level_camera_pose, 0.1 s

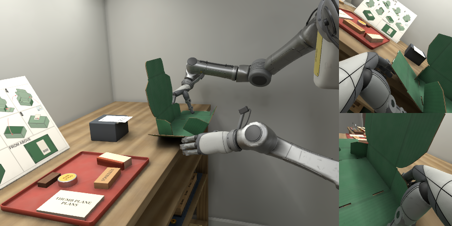R 46 352 1318, 9 89 -45, -90 -11 -41, 104, tips 8 -14 132, 25 112 135, 7 113 136, -11 113 131. L 86 345 896, -23 38 90, 96 -4 27, 86, tips 10 0 134, 25 -101 136, 7 -102 136, -12 -103 132. Base. Camera 1226, -1 26 97, 100 4 0
R511588579509589455410489459104t500500500i500500500m500500500r500500500 L522586474477538590596496527086t500500500i500500500m500500500r500500500 B500500500

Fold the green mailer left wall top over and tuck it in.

R511592579505588452412482457093t503522505i500497501 L521586475477538590596496527086
